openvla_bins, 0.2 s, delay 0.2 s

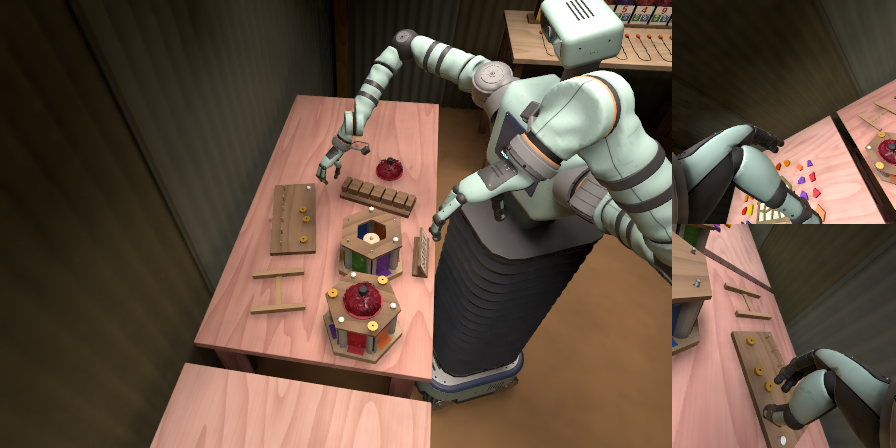R -19 -154 1409, 3 64 77, -87 39 -29, 26, tips 13 20 105, 20 59 106, 5 59 106. L 188 -2 600, 3 65 76, 97 -20 14, 81, tips 13 10 103, 18 -89 104, 3 -90 105. Base. Camera 1987, -3 -65 -76

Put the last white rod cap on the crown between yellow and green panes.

106 123 158 127 143 145 83 128 128 128 128 128 128 128 128 128 128 128 128 128 128 128 255 128 128 128 128 128 128 128 128 128 128 128 128
